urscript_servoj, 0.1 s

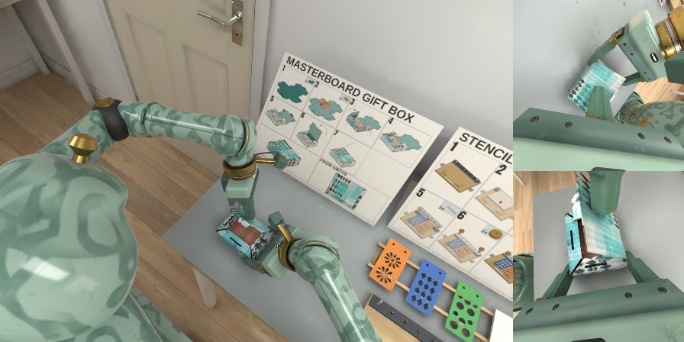R joints 56 41 -54 123 96 -82 -2, 441 -55 19, 7 63 -77, 100 -3 7, 89. L joints 92 23 -75 102 125 -102 47, 464 -4 95, -14 -35 -93, -87 -41 29, 0. Torso joints 209. Base. Camera 176 -185 748, 49 30 -82, 59 -81 6
servoj([0.9745, 0.7230, -0.9484, 2.1383, 1.6715, -1.4277, -0.0293]) # right
rq_move(48) # right
servoj([1.6059, 0.3943, -1.3017, 1.7821, 2.1871, -1.7805, 0.8190]) # left
rq_move(255) # left
set_torso([0.209])
set_base([0.000, 0.000, 0.0000])

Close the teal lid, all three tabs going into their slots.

servoj([0.9725, 0.7217, -0.9498, 2.1382, 1.6648, -1.4275, -0.0287]) # right
rq_move(52) # right
servoj([1.5679, 0.4177, -1.3153, 1.8717, 2.1000, -1.7417, 0.8512]) # left
set_base([0.000, 0.000, 0.0002])
